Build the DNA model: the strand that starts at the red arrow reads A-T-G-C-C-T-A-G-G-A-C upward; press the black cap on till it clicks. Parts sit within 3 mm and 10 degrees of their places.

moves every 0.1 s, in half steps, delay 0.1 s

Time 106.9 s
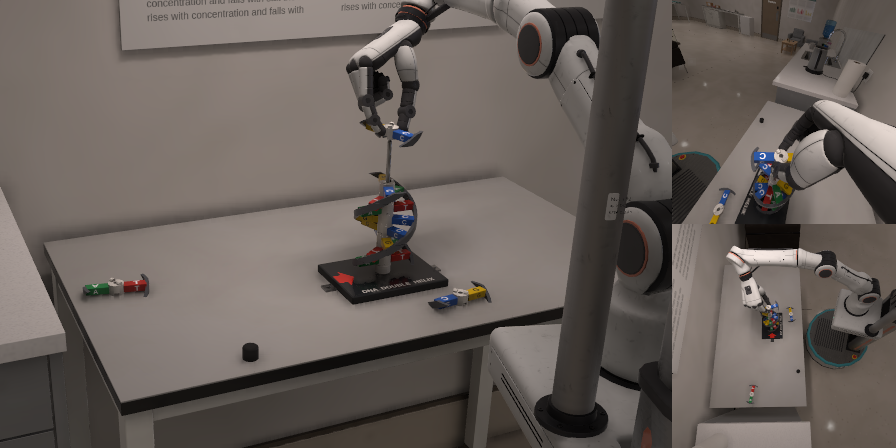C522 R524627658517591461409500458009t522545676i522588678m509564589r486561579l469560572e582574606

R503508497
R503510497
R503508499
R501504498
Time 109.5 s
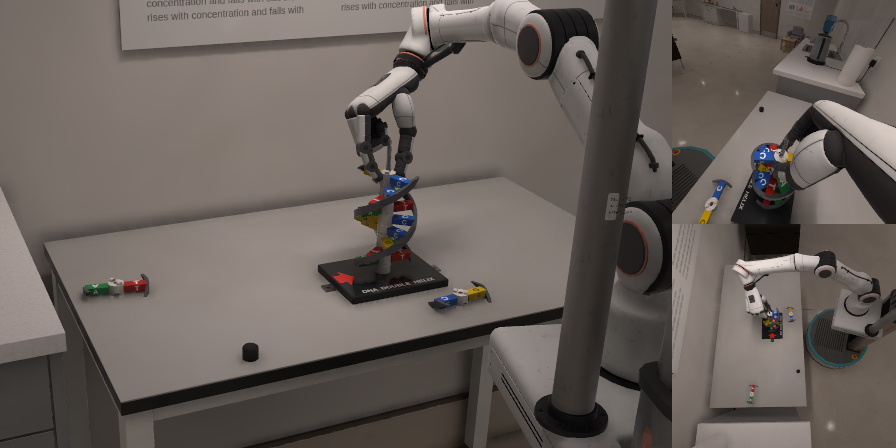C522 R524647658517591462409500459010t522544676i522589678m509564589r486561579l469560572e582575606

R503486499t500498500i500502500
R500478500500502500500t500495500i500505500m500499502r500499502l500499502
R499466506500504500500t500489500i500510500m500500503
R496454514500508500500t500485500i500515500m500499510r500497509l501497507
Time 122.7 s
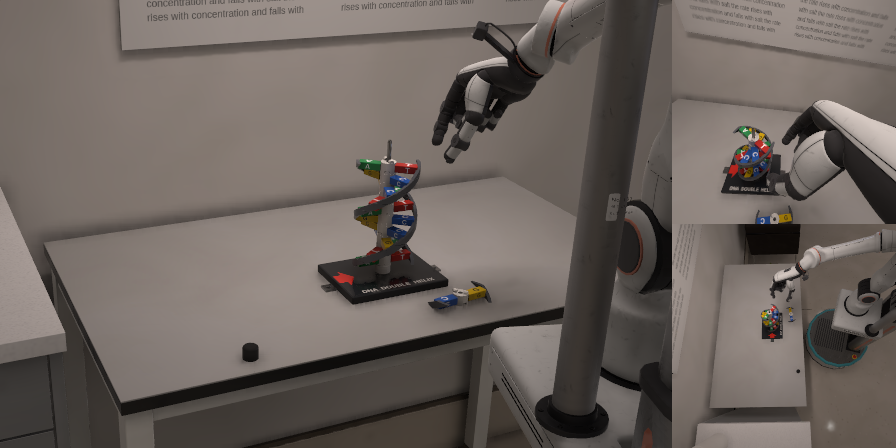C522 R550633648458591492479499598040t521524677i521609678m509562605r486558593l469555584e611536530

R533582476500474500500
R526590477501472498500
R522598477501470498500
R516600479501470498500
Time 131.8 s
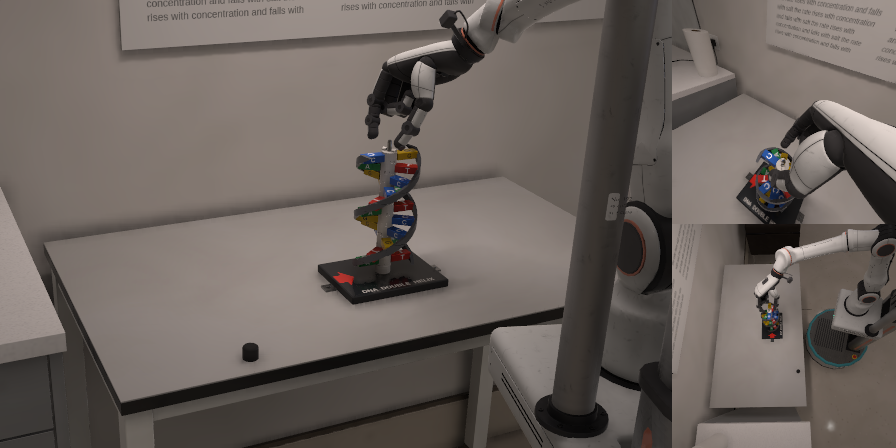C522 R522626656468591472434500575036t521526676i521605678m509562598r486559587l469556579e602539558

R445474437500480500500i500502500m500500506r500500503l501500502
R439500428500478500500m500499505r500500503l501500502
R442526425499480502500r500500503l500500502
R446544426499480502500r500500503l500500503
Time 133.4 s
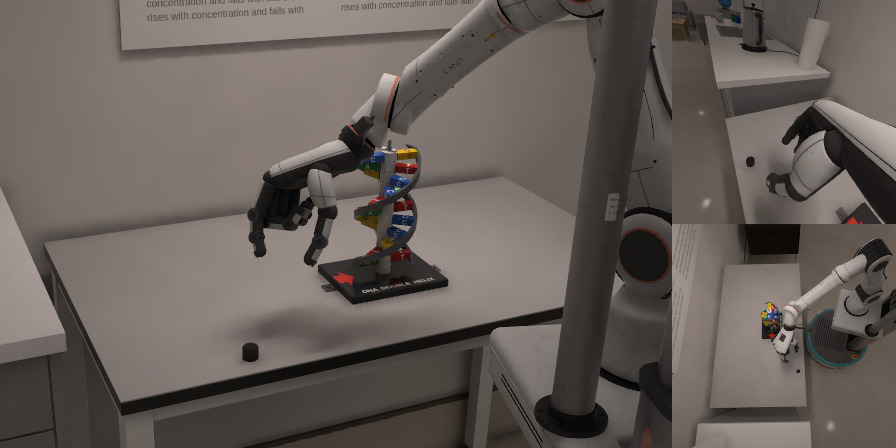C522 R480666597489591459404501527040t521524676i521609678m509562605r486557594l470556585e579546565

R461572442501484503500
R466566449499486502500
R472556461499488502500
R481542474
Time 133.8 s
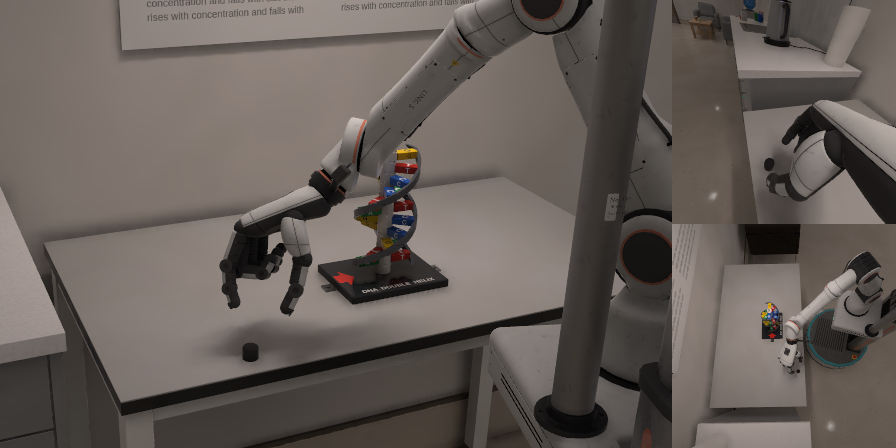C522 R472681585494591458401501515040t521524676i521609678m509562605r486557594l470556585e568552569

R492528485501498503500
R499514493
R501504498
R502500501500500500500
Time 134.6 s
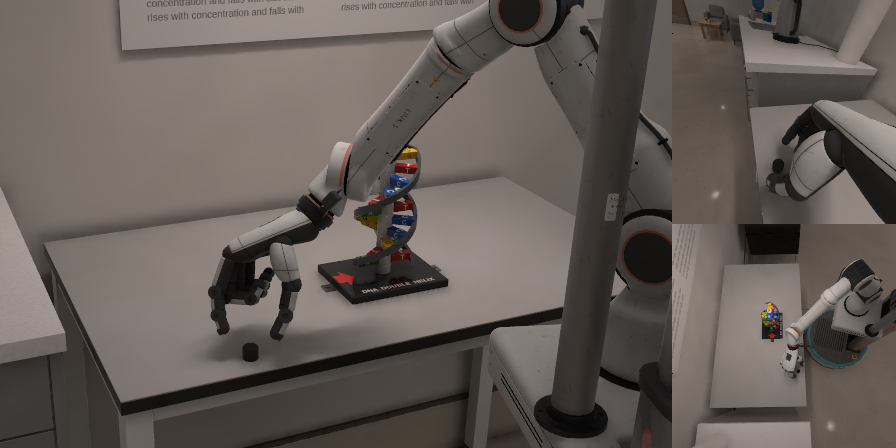C522 R470686582495591458401500513040t521524676i521609678m509562605r486557594l470556585e565554569

R504520500t500512500i500488500
R504530500t500512500i500487500
R503532499t500511500i500487500
R503528499t500510500i500487500
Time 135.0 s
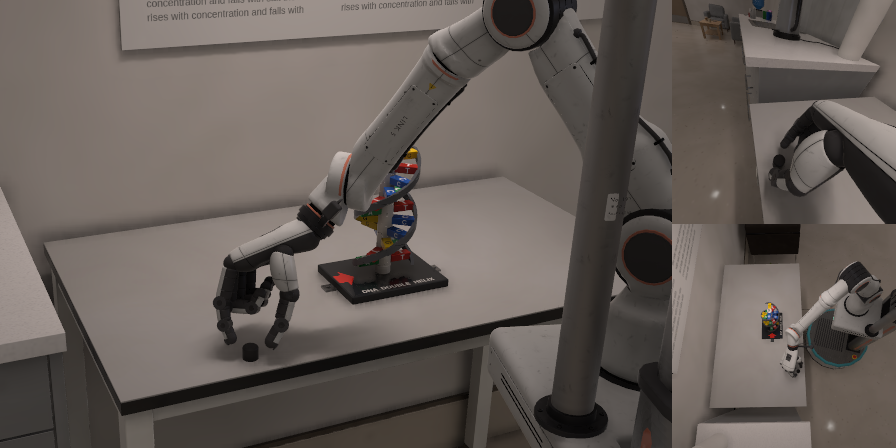C522 R470692582495591458401500512021t521536676i522596678m509561605r486557594l470556585e563557572

R503518499t500509500i501487500
Rt500510500i500493499
Rt501500500
Rt501504498i501493497m500500498r500500498l500500498
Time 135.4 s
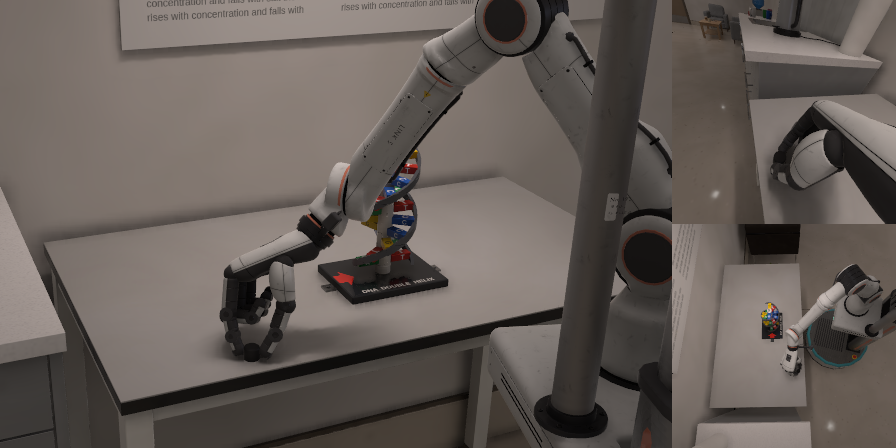C522 R471695582495591458401500513009t521543677i522587679m509562606r486557594l470556585e562558572

Rt501509497i502486496m500499495r500500496l501500496
Rt501515495i503484495r500500496
Ri502486496m500500495r500500496l501501496
R502496501t500517496i502486496m500500495r500500496l501501496
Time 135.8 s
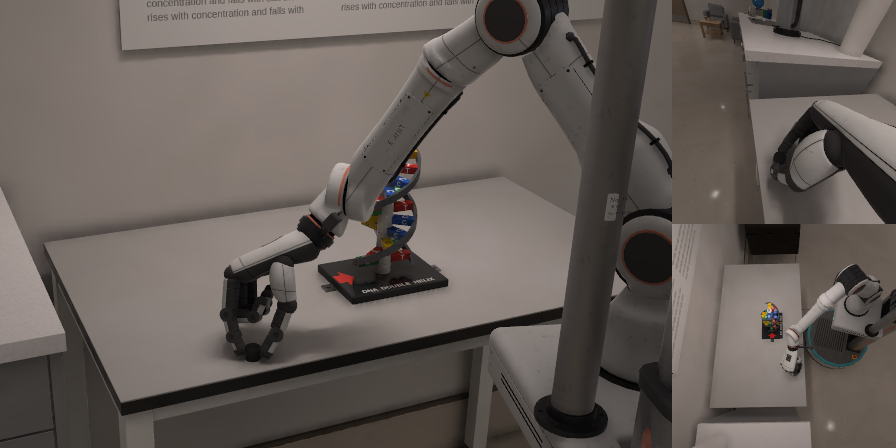C522 R471695582495591458401500513008t522543676i523584678m509561601r486557589l470556581e562558572

R504482502t501516496r500501496
R506464505i502485495m500500496r500501496l500501497
R517444517i503484495m500500496r500501496l500501497
R527432528
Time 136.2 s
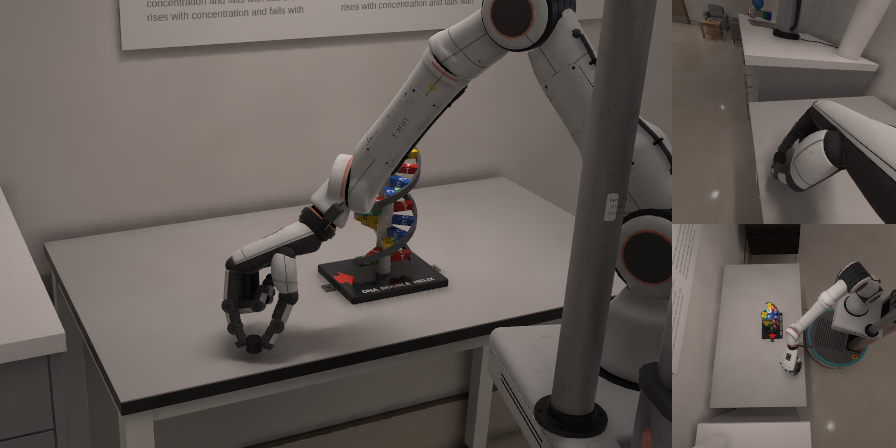C522 R473686585494591458401500513008t521543676i522584678m509562595r486558584l470558576e566555571

R538422542m500500496r500501496l500501497
R548418553500500500500
R553418562m500501496r499502497l500501498
R555420563
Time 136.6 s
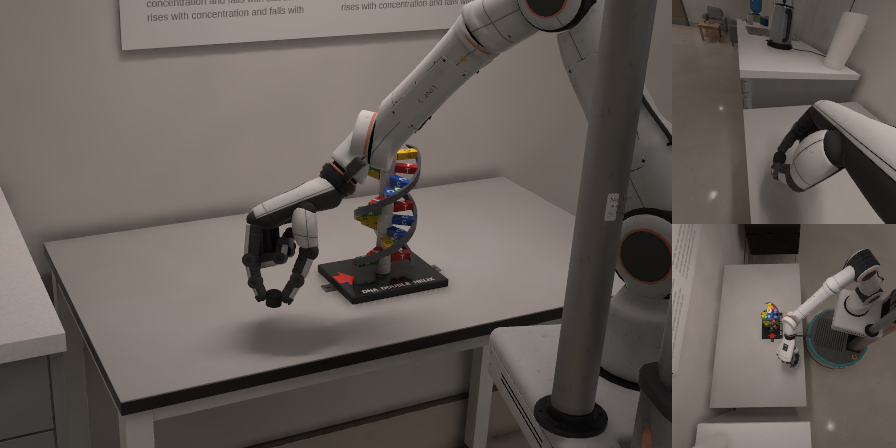C522 R481671595493591459401499514008t521543676i523584678m509562591r486559580l469559573e577548569

R555420563
R555420563m500501499r500502499
R556422565
R555424563
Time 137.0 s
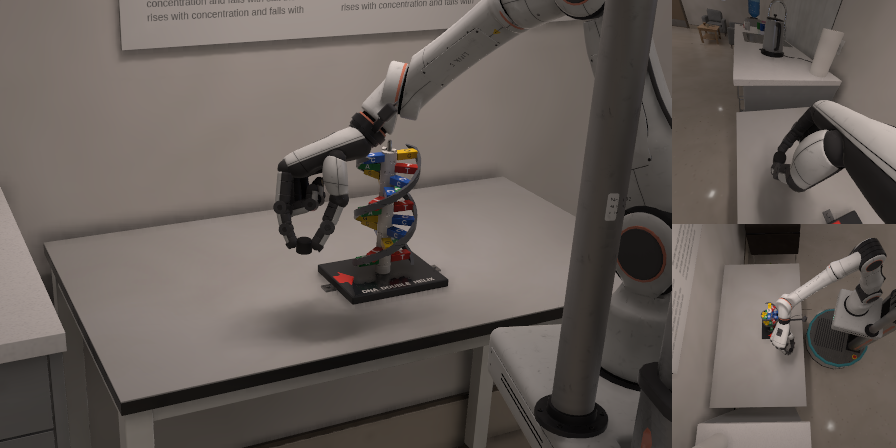C522 R493653611493591459401499514009t521543676i523584678m509564589r486561579l469559573e586544568

R554422565
R556422565
R556424565
R557426568
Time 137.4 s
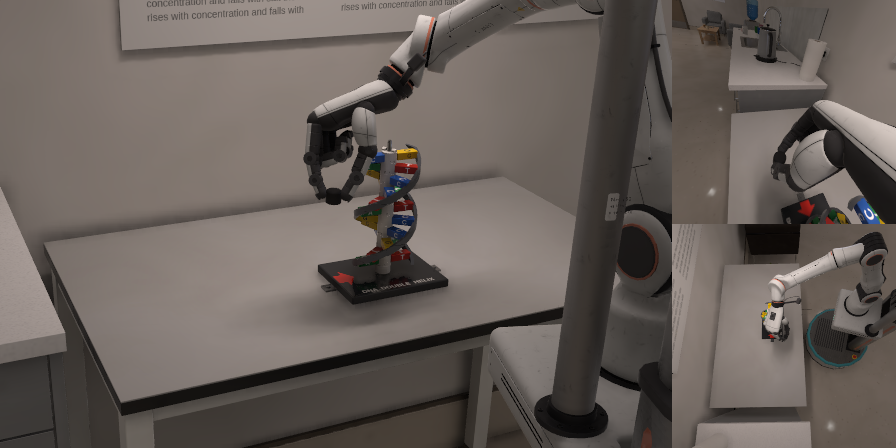C522 R504636626494591459401499514009t521543676i523584678m509564589r486561579l469559573e591543569

R555432572
R557436577
R559448582500498500500
R559464587
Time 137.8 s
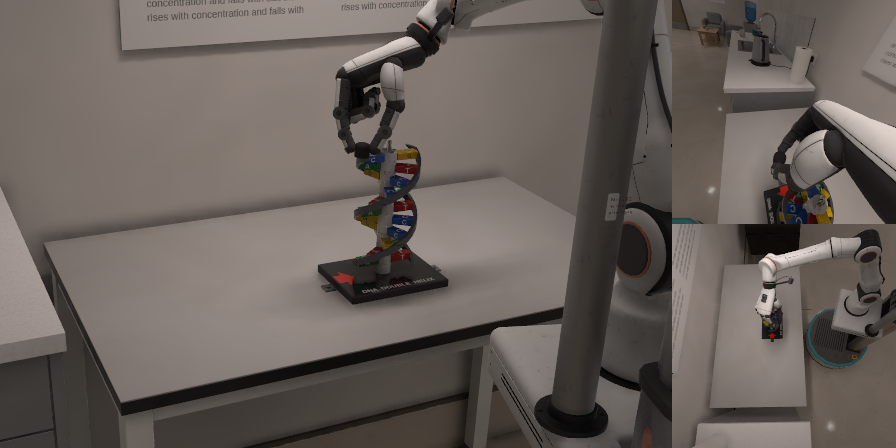C522 R516624644494591459401499513009t521543676i523584678m509564589r486561579l469559573e594546575

R551482581t503515496i502485495
R542494570
R529504551
R519508531500498500500
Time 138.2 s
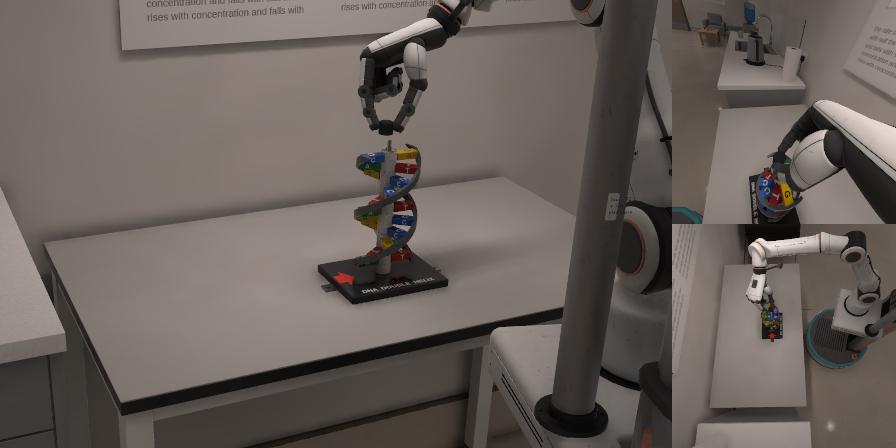C522 R523623657494591458401499513009t522543676i523584678m509564589r486561579l469559573e594552586

R509506513
hold
hold
R501498498501500498500
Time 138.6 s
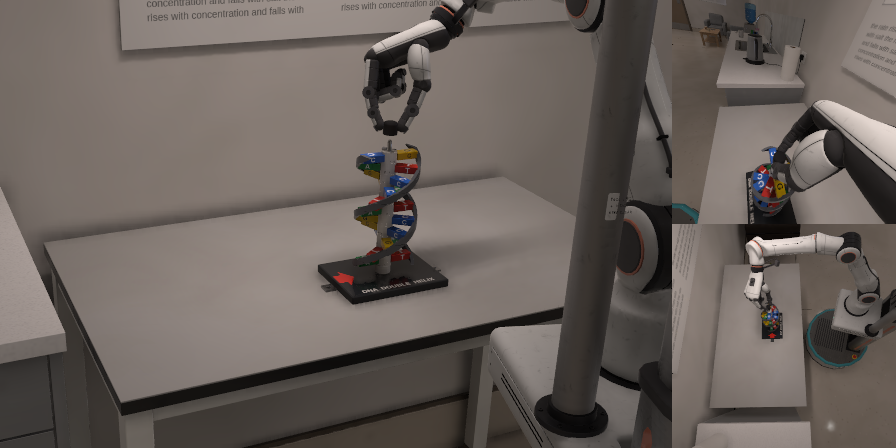C522 R524624659494591458401500513009t522543676i523584678m509564589r486561579l469559573e594553588

hold
hold
R503498497
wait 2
R503502499
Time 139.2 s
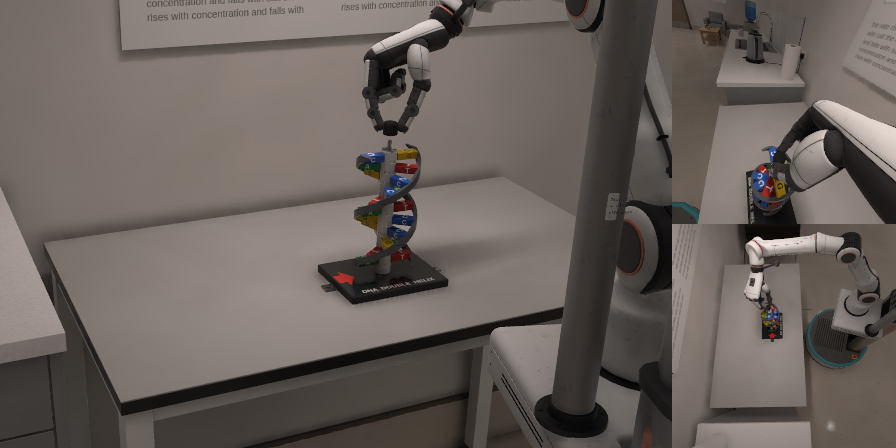C522 R524624659495591458401500513009t522543676i523584678m509564589r486561579l469559573e594554588

R503508499
R503510499
R503510499
R503508497
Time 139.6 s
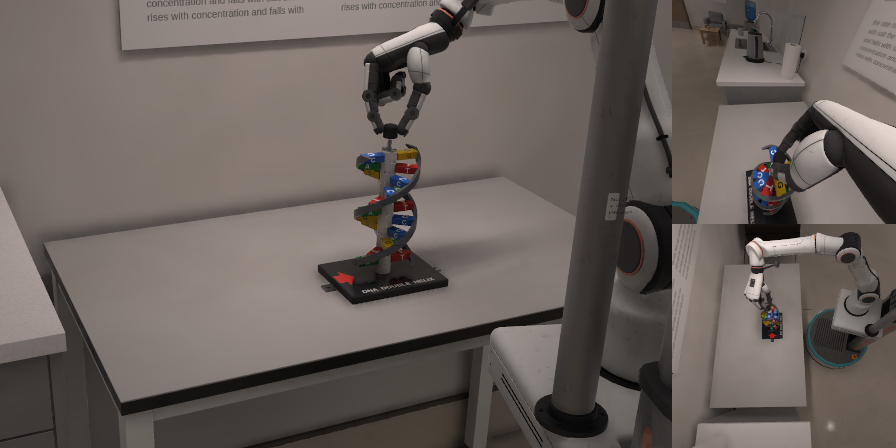C522 R524626659495591458401500512009t522543676i523584678m509564589r486561579l469559573e593554589

R503508497
R501508498
hold
hold
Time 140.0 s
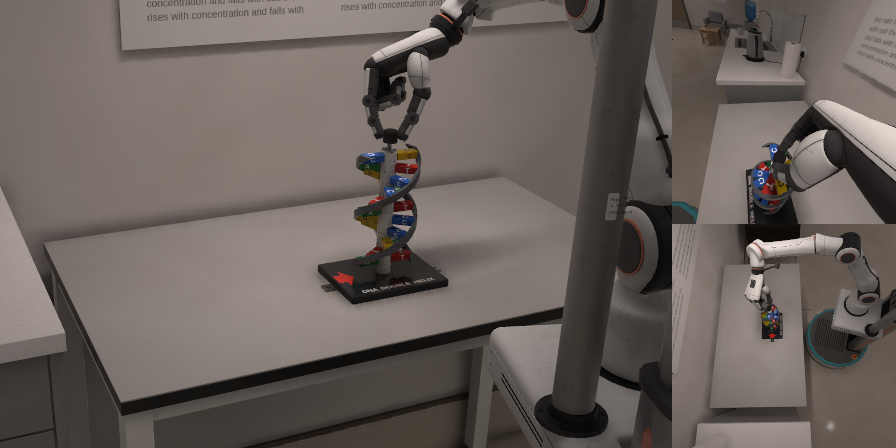C522 R524628659495591458401500512009t522543676i523584678m509564589r486561579l469559573e593554589

hold
R503502497t502519494i502481493
R503506497t503529490i504472488m500500501
R503508499t503531489i505470488
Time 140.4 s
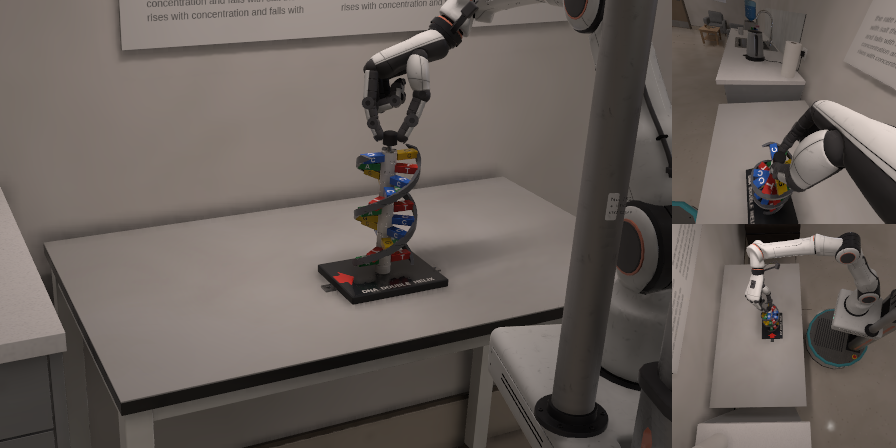C522 R524629659495591458401500512009t522544676i522584678m509564589r486561579l469559573e593554589

R503508499t504532489i506469487
R503510499m500500499
R503514499
R502516496
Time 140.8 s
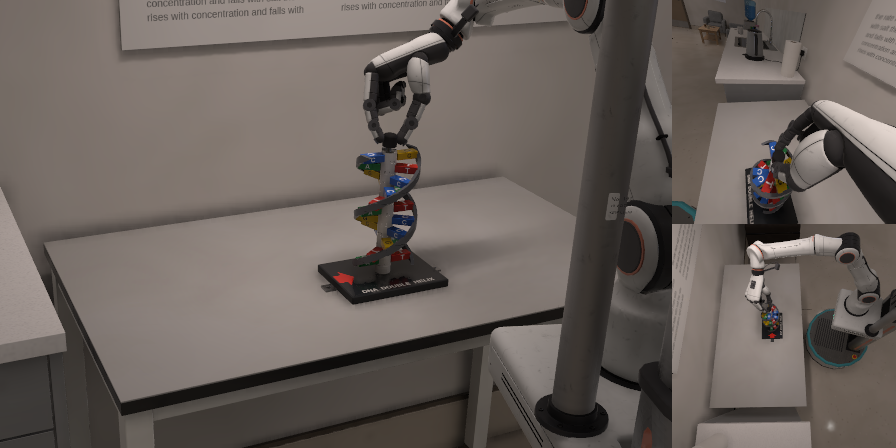C522 R524630659495591458401500513007t521545676i533583679m509564589r486561579l469559573e593554590

R500518496t506530490i495468486
R500520496
R500522496t505529490i497469486
hold
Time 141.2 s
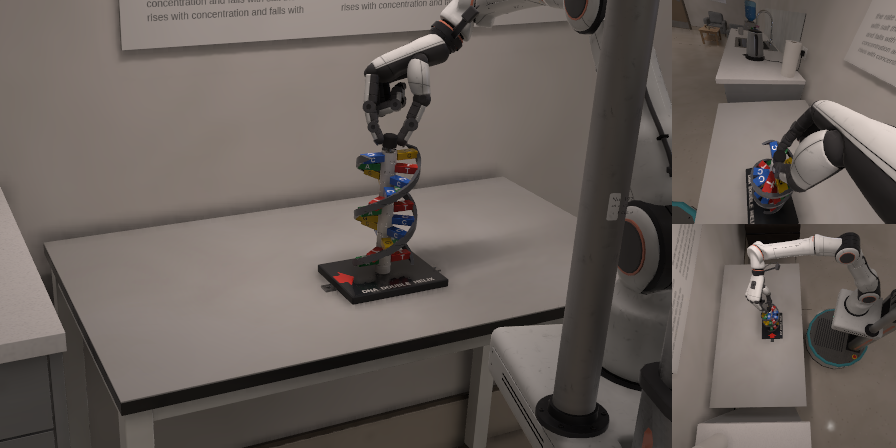C522 R524631659495591458401500512007t520545676i522584678m509564589r486561579l469559573e593555590

hold
hold
R503508499
R503504499t503530490
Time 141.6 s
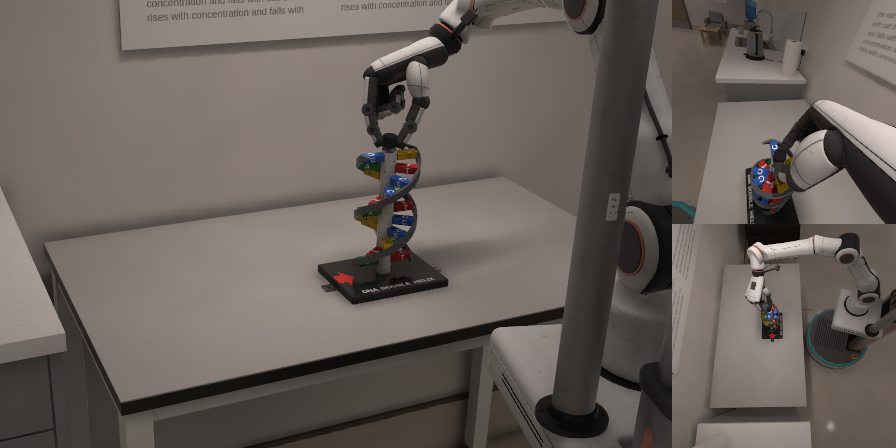C522 R524632659495591458401500512007t521545676i523583678m509563589r486561579l469559573e593555590

R503502497
R503500497
R503496497
R503494499t502530489
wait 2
R503496499t501516496i502484495
Rt501500500i500499500
Rt500499500i500501500
Rt500499500i500501500
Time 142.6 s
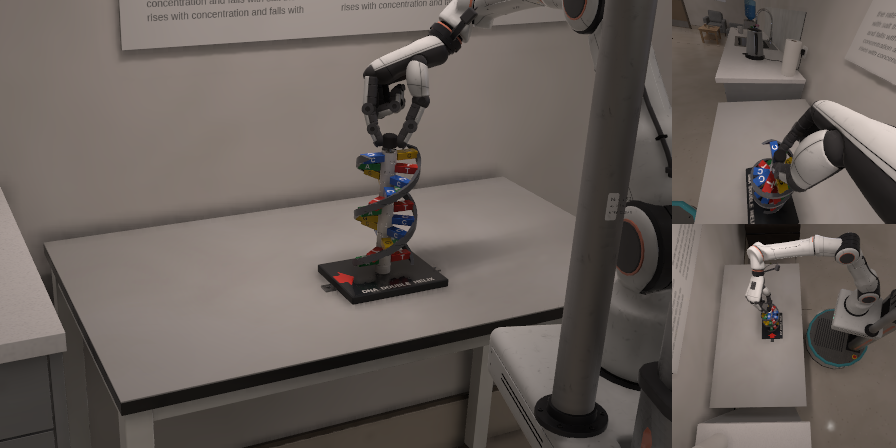C522 R524631659495591458401500513009t520543676i522585678m509563589r486561579l469559573e593554590

R503496499t500498499i500501499
R503492497i500502499
R503478497t501491500i499511499m500499506r500498505l500499502
R504460500t501487501i499518500l501497508
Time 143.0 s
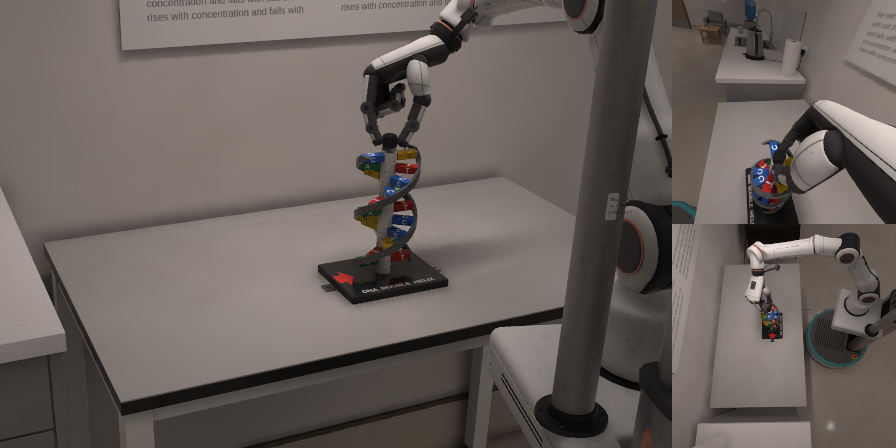C522 R524630659495591458401500512013t520541675i522588678m509563589r486561580l469559573e593554589

R511442505t501483501i499520500m500499511r500497510l500499506
R517432510t501483501i500517501m499500509r500499506l500499503
R526434516i500511500m499500508r500500505l501500502
R532442521t501494500m500500505r500500503l501500502
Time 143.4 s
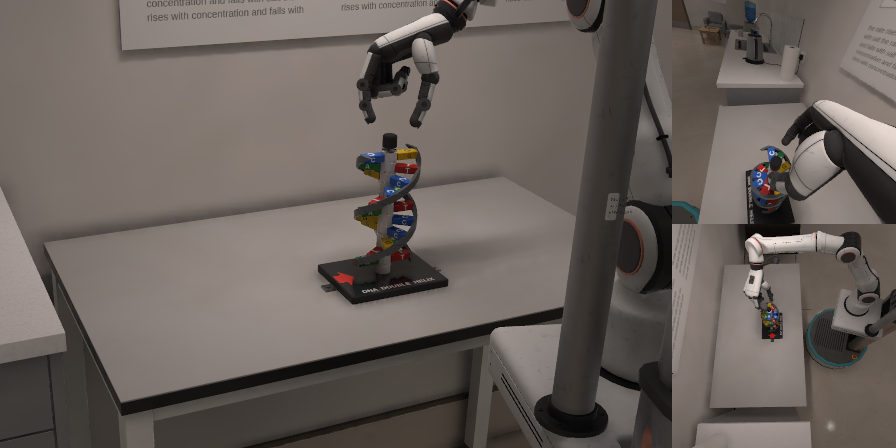C522 R527616661495591459401500513046t521519677i522612678m509562602r486558589l469557579e595554589

R530460521t500499500r500500503l501500502
R522478515m500500502l500500502
R512490508r500499502l500500502
Rl500500502
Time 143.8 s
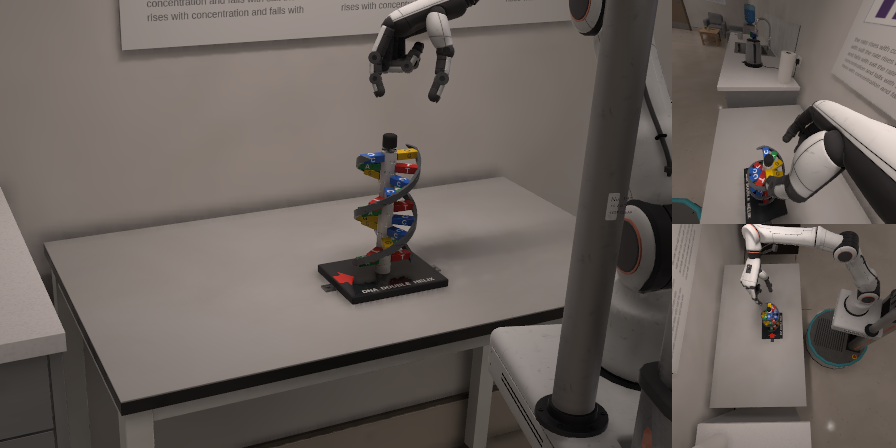C522 R532610665495591458401500513048t521518677i521615678m509562605r486558593l469557582e596556592

Rl501499502
hold
hold
hold
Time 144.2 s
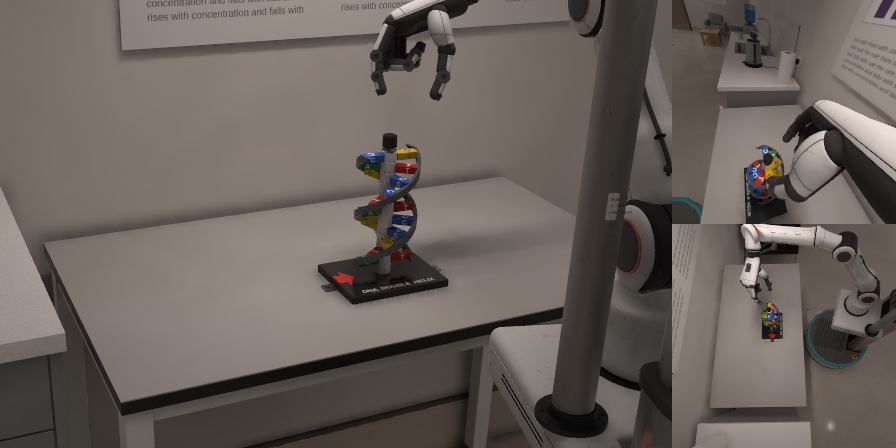C522 R532610665495591458401500513048t521518677i521615678m509562605r486557593l470556584e596556593

hold
hold
hold
hold
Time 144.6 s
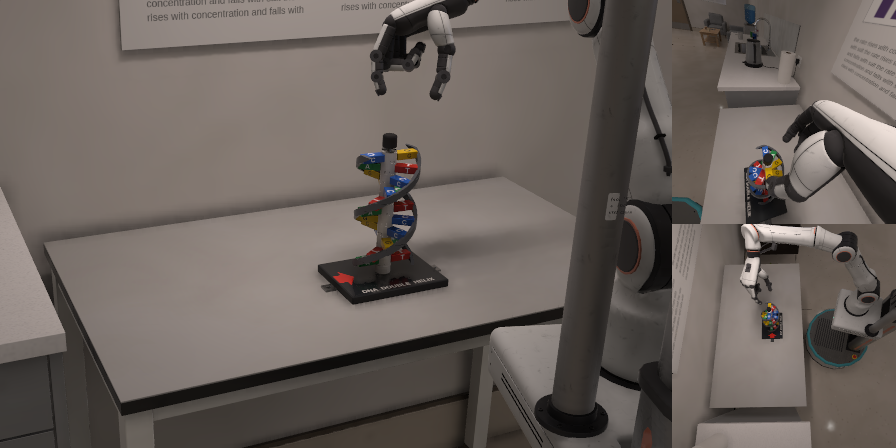C522 R532610665495591458401500513048t521518677i521615678m509562605r486557594l470556584e596556593

done
